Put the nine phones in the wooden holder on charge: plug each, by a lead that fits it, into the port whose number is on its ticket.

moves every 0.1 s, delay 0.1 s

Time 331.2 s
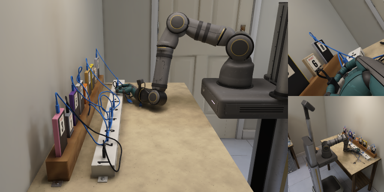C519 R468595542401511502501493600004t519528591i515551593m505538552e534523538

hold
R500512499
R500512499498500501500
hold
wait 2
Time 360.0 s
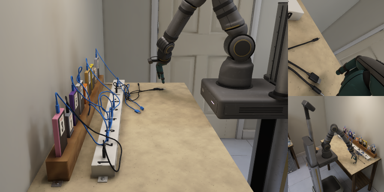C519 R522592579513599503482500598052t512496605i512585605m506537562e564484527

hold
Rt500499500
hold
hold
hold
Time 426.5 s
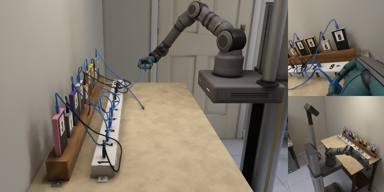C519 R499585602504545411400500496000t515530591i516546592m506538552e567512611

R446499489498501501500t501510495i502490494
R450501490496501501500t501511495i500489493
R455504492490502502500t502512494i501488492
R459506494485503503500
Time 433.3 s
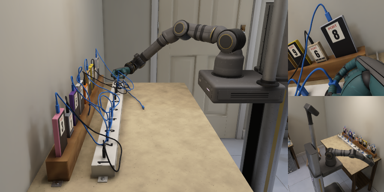C519 R467594585501533405400503500000t516530591i516546592m506538552e550534605

R501503502496499501500
R501504502496499502500
R501505502498499503500
R501507502499500503500
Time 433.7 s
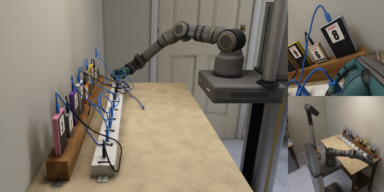C519 R467594585502529404400502499000t516530591i516546592m506537552e550537605

R501508501500500502500
R501508501500500501500
R500508501
hold
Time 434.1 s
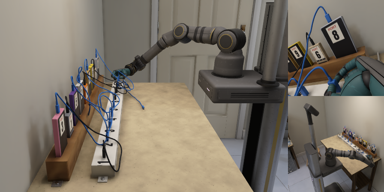C519 R467595585501529404400498498000t518530591i516546592m506537552e550539606

R501508500
hold
R501508500
R501508500
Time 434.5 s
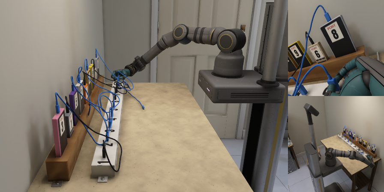C519 R467596586501529404400498498000t518530591i516546592m506537552e550540605

R501508500
hold
hold
hold
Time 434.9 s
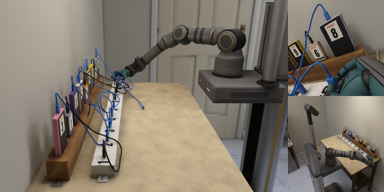C519 R467597586501529404400498498000t518530591i516546592m505537552e550541605

R501502499500500497500t499512493i502488492
R501499500500500494500t499500500i500499500
R501497499500500492500t500499500i500501500
R501495499501500493500t500498500i499502500
R500494499505499497500t501498500i500502500
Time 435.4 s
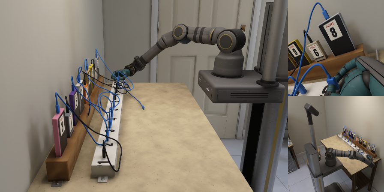C519 R467597586502529404400503498000t518529591i516547592m505537552e550539605

R500494498510498501500t501497500i500503500
R500494498514498504500t500496500i500503500
R500495498515498505500t499498500i500504500m500499503
R500496498511498504500t497500499i499502499m500499505
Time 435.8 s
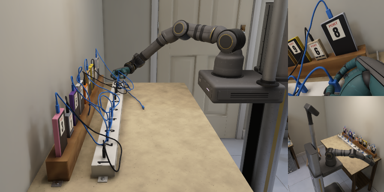C519 R468595585504540408400503497006t518526591i516551592m506537552e550531604

hold
Rm500500505
Rt499500500m500500505
Rt499500500
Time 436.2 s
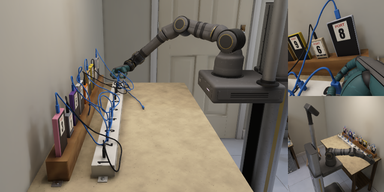C519 R468595585504547412400501496005t516526590i515552591m506536558e550529604

hold
Rm500500502
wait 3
R499500500t500505500i501495500
hold
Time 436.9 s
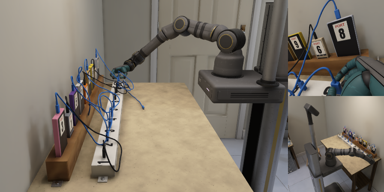C519 R468595585504547412400501496005t515526590i515552591m506536563e550529604

hold
Rt499498500i500495500
Rt500502498i500497498
Rt501511493i502490493m500500498
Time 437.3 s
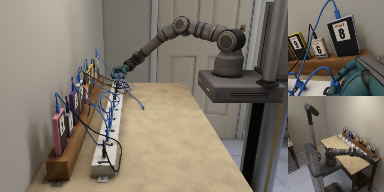C519 R467595585504547412400501496000t515529591i515547592m506536563e550530604

Rt503520488i504485488m500500497
Rt503521487i504483487
R499500500t503521486i504482486m500500497
R499500500500500501500t503521486m500500497
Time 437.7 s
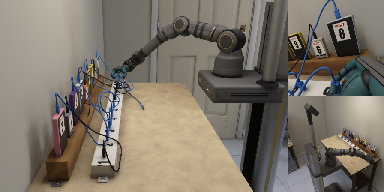C519 R467595585504547412400501496000t515530590i516547591m506536560e550530604

R499501499i504481486
R499502499500500502500m500500497
R499503499500500502500
R499504499500500502500
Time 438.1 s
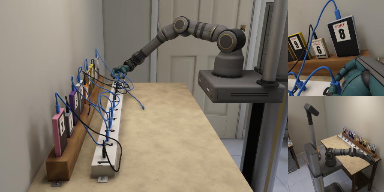C519 R467595585503547412400499496000t515530590i516546592m506536556e550530604

R499505499500500502500i504481485m500500498
R499506500500499502500
R499506500500499502500
Rm500501499
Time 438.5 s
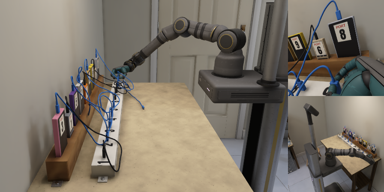C519 R467595585503547412400496495000t517530590i516546592m506536554e550531604

hold
hold
R500505500498501502500
R500506501497501504500
R500506501497500504500
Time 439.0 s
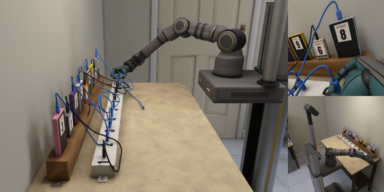C519 R467595585502546411400495495000t517530590i516546592m506537553e550532604

R500507500498500503500
R500507500499500502500
R500507500
R500508500500500501500
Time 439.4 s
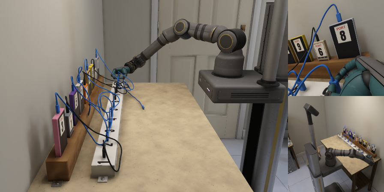C519 R467595585500544410401490495000t518530590i516546592m506537553e551534605

R499508500500500501500
hold
R500507501500500501500
hold
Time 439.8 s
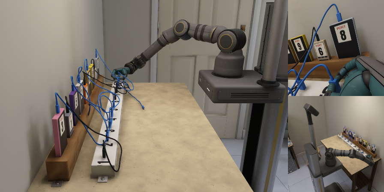C519 R467596585499544410401489495000t519530590i516546592m506537553e550534606

hold
hold
R499506501499500499500
R499505502498500499500
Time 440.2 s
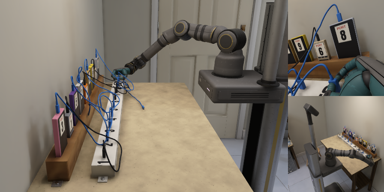C519 R467596585499544410401488495000t519530590i516546592m506537553e551535606

R499505503497500499500t497520486i504481484m500501499
R500505504
R500506504498501500500
hold
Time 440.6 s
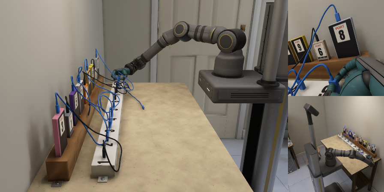C519 R467597585499541409401488496000t518530590i516546592m506538552e551537606

R499506502
R499506502500500500500
R499507502
hold
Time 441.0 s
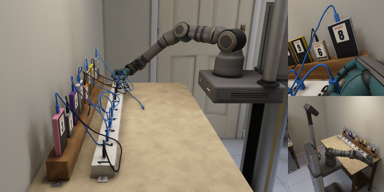C519 R467597585499540408401487496000t518530590i516546592m506538552e551537606

R499508503500500500500
Rt500521485i504481485
hold
hold
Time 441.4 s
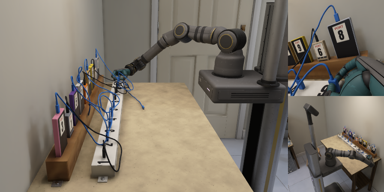C519 R467597586499540408401487496000t519530590i516546592m506538552e551538606

R499507502
hold
hold
R500503501501500497500t498511493i502489493
R500499500501500495500t499500500i500499500
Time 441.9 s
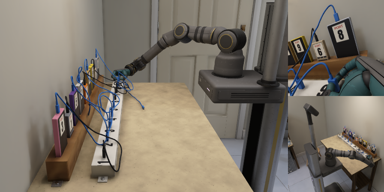C519 R467597586499540408401487496000t520530590i516546592m506538552e550538606

R500497500500500493500t500499500i500501500
R500494502500500493500t500498500i500502500
R501488509500500495500t500498500i500502500
R503482517500500497500t500497500i499503500
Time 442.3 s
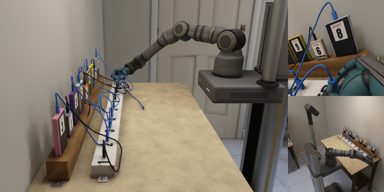C519 R467596586502541409400494496002t520528591i516548592m506538552e550536606

R509479522t498496500i499505500m500499504
R516480522500500498500t496498500m500499505
R522483517500498492500m500500505
R526486513501495484500t497501500m500500505
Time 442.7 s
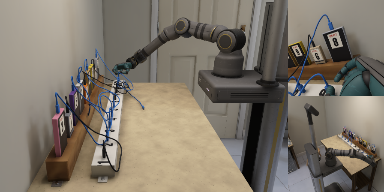C519 R471590593503541409400497496007t517525591i515552592m506537556e552532607

R528488507502492474500m500500504
R529489502505491467500m500499504
R530490497507493462500
R530490493510494460500
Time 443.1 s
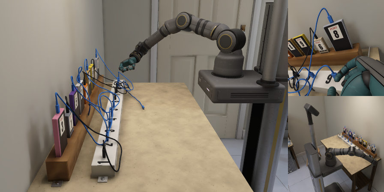C519 R481586595522540411404526488006t515526591i515553592m506537561e553524606

R531489489513496460500
R531489486515498460500e491470467
R532489484518500461500
R532489484520502462500
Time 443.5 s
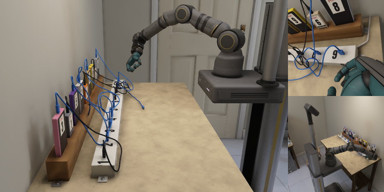C519 R492583592543538418426567492006t515526591i515553592m506536562e551514597

R532488483522503464500
R532488483524504465500
R532488481525506467500
R531490478527508468500
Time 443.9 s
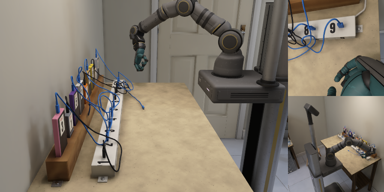C519 R503579587555537425460590515006t515526591i515553592m506536562e550505585

R528491474528509470500
R525493469530510471500
R519495465531511473500
R515498462533512475500
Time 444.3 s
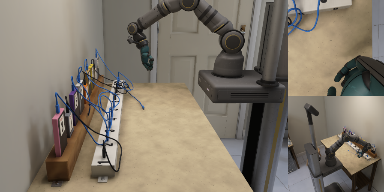C519 R513576578560541431495588548006t515526591i515553592m506536562e551498572

R510500459534513478500
R507501457534514481500
R505502455535516484500
R505502454535517487500
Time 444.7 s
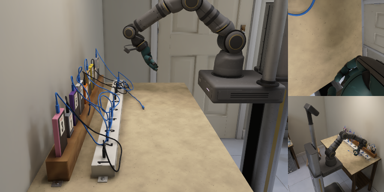C519 R516576565561551440524561576006t515526591i515553592m506536562e551497559

R504502452535519491500
R504503451534520494500
R501505450532521499500
R498508449530523503500
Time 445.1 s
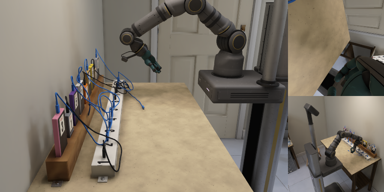C519 R518578549555568451546524585006t515526591i515553592m506536562e551500547

R493511449527525508500
R488515450523528512500
R483518452519531517500
R481520456515533520500
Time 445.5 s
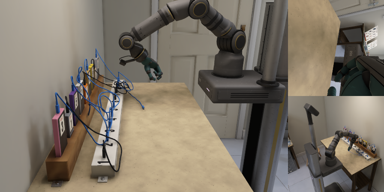C519 R515583532534586461569505573006t515526591i515553592m506536562e552504537

R479523462510535521500
R480527468506535521500
R481532478503531518500
R483532487501525514500
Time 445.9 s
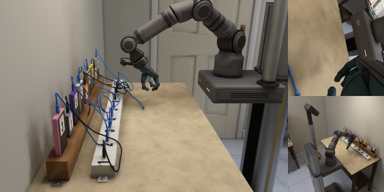C519 R507591519498594466589517543006t515526591i515553592m506536562e554505532

R488524495500516508500
hold
R498504501500503502500
hold
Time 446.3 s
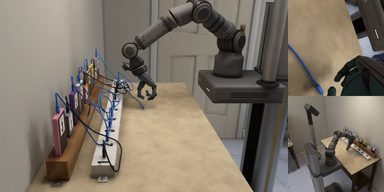C519 R503599517484593468593525526006t515526591i515553592m506536562e553507530

hold
hold
R500505501i500498499
R500510501t500503498i501496498m500500498
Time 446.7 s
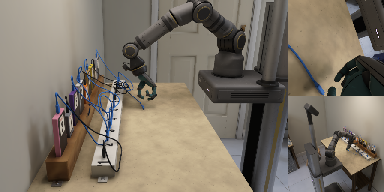C519 R503599517483593469593526526006t515526591i515553592m506536562e554507530

R501514501t499500500i500499500m499500500
R501515501t500502499i500498499m500500499
R501514501t500503499i500498499m500500497
R500511501t500499500i500500501m500500501
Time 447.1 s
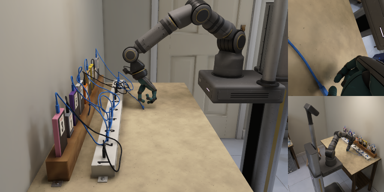C519 R503603517483593468593526526003t515528590i515550591m505536561e552509530

R497508500t500501500i500498500m500500501
R495506500t500499501i500502501
R491504499m500500501
R489504498
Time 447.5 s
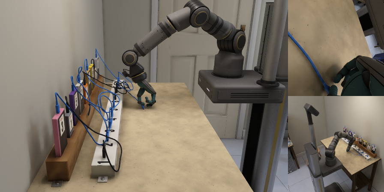C519 R502606517483593469593526526001t515530589i515551591m505536561e551512530

R488504497t500498502
R490504498t500497503
R491504498
R492505498t501495504
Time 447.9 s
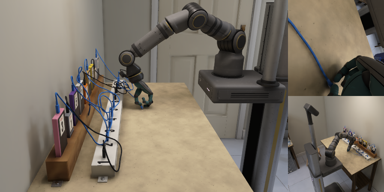C519 R499606516483593469593526526001t514530588i515551591m505536562e549514530

R495504498t501497503
Rt500500501
Rt500501499
R499501500t500502499
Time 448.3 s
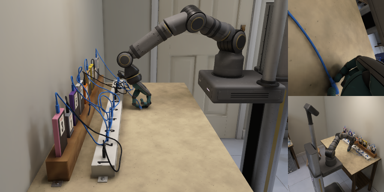C519 R497607515483593469593525526005t515526592i515551591m505536562e548516530

Ri499500501
Rt500501499
R498500500t500503498i500498500m500500499
R498499500t500504498i500497499m500500497
